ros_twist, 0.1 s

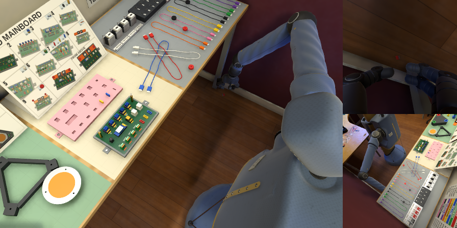R 511 -833 137, 11 -18 -98, 92 40 3, 25, tips 0 -24 159, 15 23 160, -15 23 160. Base. Camera 233 352 1618, 27 -44 -85, -83 -56 3

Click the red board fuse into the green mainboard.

twist: {linear: {x: 0.018, y: -0.058, z: -0.128}, angular: {x: 0.24, y: 0.12, z: -0.03}}
gripper: {position: 0.024}
thumb: {thumb_x: 0.000, thumb_y: 0.000, thumb_z: 0.000}
index: {index_x: 0.000, index_y: 0.000, index_z: 0.000}
middle: {middle_x: 0.000, middle_y: 0.000, middle_z: 0.000}
cmd_vel: {linear: {x: 0.000, y: 0.000}, angular: {z: 0.00}}
